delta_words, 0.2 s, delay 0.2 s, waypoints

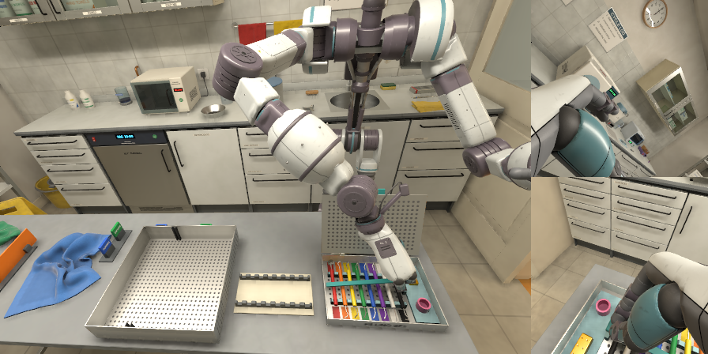R 299 612 369, 42 89 16, 5 15 -99, 0, tips 21 49 153, 26 66 155, 9 54 86. L 429 292 293, -100 -1 -1, -1 12 99, 119, tips 21 14 152, 30 -130 154, 6 -130 154. Base. Camera 703, -5 60 80, 100 8 0

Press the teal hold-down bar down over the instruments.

R right 8 down 43 away 1 tipnear 1 cw 1 tipleft 1 open 1t500503500i500498499m500500501 L down 1 away 1 tipaway 0t500500500 B500500500
